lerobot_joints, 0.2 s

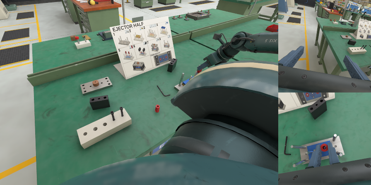R joints 66 124 -91 94 -62 38 -28, 243 -692 123, 52 -13 -84, -24 -97 0, 18. L joints -30 31 76 133 -66 83 -35, 277 390 265, 79 -53 -32, -56 -83 0, 110. Torso joints 387. Base. Head -46 45. Camera 86 -58 498, 49 -50 -71, -72 -70 0
{"right_j1.pos": 65.6, "right_j2.pos": 123.7, "right_j3.pos": -90.9, "right_j4.pos": 94.0, "right_j5.pos": -61.8, "right_j6.pos": 37.9, "right_j7.pos": -28.0, "right_grip.pos": 17, "left_j1.pos": -30.2, "left_j2.pos": 30.6, "left_j3.pos": 75.9, "left_j4.pos": 133.1, "left_j5.pos": -66.4, "left_j6.pos": 82.8, "left_j7.pos": -35.1, "left_grip.pos": 100, "t1.pos": 387.4, "forward.pos": 0.0, "left.pos": 0.0, "turn_left.pos": 0.0, "pan.pos": -45.7, "tilt.pos": 45.1}

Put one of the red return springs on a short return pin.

{"right_j1.pos": 66.2, "right_j2.pos": 122.7, "right_j3.pos": -93.5, "right_j4.pos": 93.6, "right_j5.pos": -61.5, "right_j6.pos": 35.7, "right_j7.pos": -28.9, "right_grip.pos": 9, "left_j1.pos": -30.2, "left_j2.pos": 30.6, "left_j3.pos": 76.0, "left_j4.pos": 133.1, "left_j5.pos": -66.4, "left_j6.pos": 82.8, "left_j7.pos": -35.1, "left_grip.pos": 100, "t1.pos": 387.4, "forward.pos": -0.2, "left.pos": -0.1, "turn_left.pos": 0.0, "pan.pos": -45.7, "tilt.pos": 45.1}
